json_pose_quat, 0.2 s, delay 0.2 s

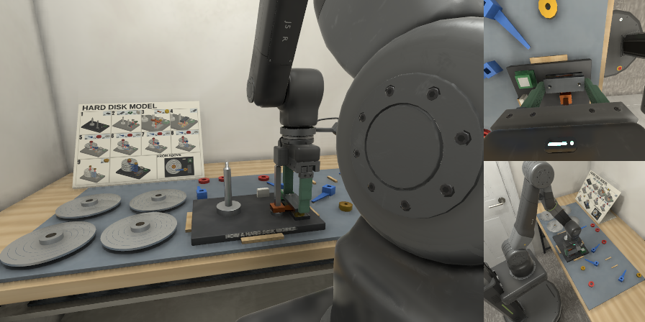R 394 -89 57, 0 1 -100, -99 17 0, 78. Base. Camera -23 175 261, 92 -32 -24, -34 -94 -3
{"arm": {"position": [0.394, -0.089, 0.057], "rotation": [0.002, -0.644, 0.765, 0.002], "gripper": 0.078}, "base": [0.000, 0.000, 0.000]}

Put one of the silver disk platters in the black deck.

{"arm": {"position": [0.394, -0.090, 0.062], "rotation": [0.001, -0.643, 0.766, 0.001], "gripper": 0.093}}
